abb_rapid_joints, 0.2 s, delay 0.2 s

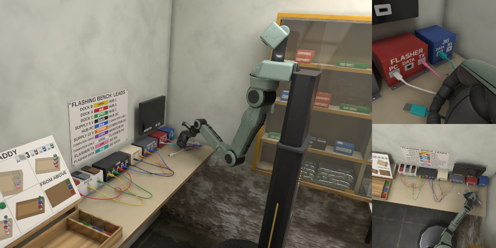R joints 22 11 103 4 -73 41, 658 -172 50, 34 36 -87, 61 -78 -9, 0, tips 23 45 129, 26 63 131, 8 54 76, -14 51 68. Torso joints 604. Base. Camera -286 1391 817, 47 -83 -31, -85 -51 7
MoveAbsJ [22.2,11.4,102.6,4.1,-72.5,41.0], vmax, fine, tool0;
g_MoveTo 0.0;
Set_thumb [22.9,45.0,128.8];
Set_index [25.5,62.5,131.1];
Set_middle [8.2,54.4,76.3];
Set_ring [-13.6,51.4,68.0];
Set_torso [603.7];
Set_base [0.0,0.0,0.0];

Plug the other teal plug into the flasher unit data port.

MoveAbsJ [15.6,16.1,95.9,-14.9,-74.8,69.5], vmax, fine, tool0;
g_MoveTo 0.6;
Set_thumb [22.9,50.7,125.8];
Set_index [26.5,56.6,128.1];
Set_middle [8.1,54.2,76.8];
Set_ring [-13.5,51.3,67.9];
Set_base [0.2,0.0,0.0];
